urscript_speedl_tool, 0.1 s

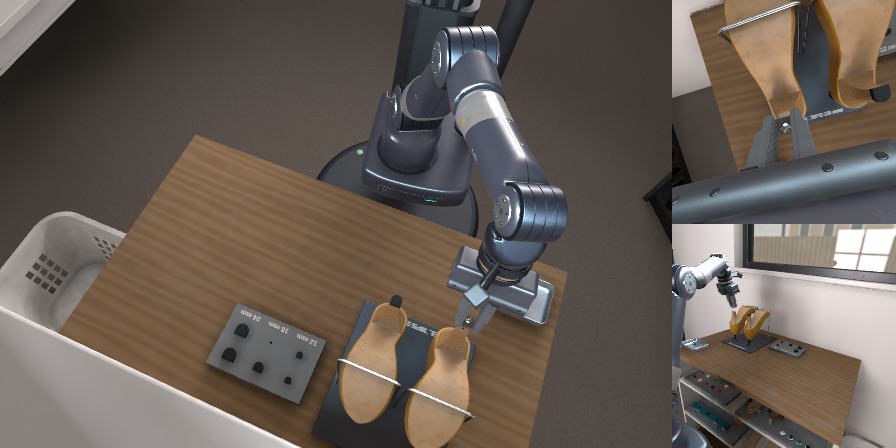R 214 748 228, -14 94 -32, -92 0 39, 17. Base. Camera 978, 1 89 46, 100 -2 0

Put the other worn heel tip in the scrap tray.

speedl(in_tool([-0.112, -0.032, 0.001, 0.00, 0.00, 0.00]), a=5)
rq_move(255)
set_base([0.000, 0.000, 0.00])
